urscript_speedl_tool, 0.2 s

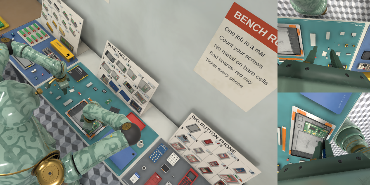R -110 1213 517, -16 99 1, -11 -1 -99, 11. L -278 1197 739, 0 100 0, -59 0 81, 43. Base. Camera 1282, 13 84 53, 99 -15 0

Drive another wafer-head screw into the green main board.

speedl(in_tool([0.000, 0.006, 0.007, 0.12, 0.01, 0.71]), a=5) # right
rq_move(255) # right
speedl(in_tool([0.000, 0.000, 0.000, 0.00, 0.00, 0.00]), a=5) # left
rq_move(155) # left
set_base([0.000, 0.000, 0.00])
